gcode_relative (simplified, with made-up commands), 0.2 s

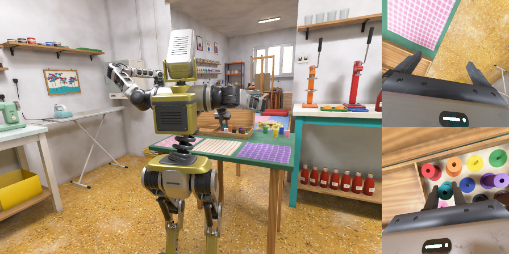R 561 -150 62, 41 -10 -91, -23 -97 0, 31. L 413 280 243, 0 0 -100, 0 100 0, 110. Base. Camera -854 -284 399, 94 26 -23, 26 -97 -5

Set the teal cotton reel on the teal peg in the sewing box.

T1 G91 G1 X0.0 Y-0.1 Z-4.6 A0.0 B0.0 C0.0 S25.4
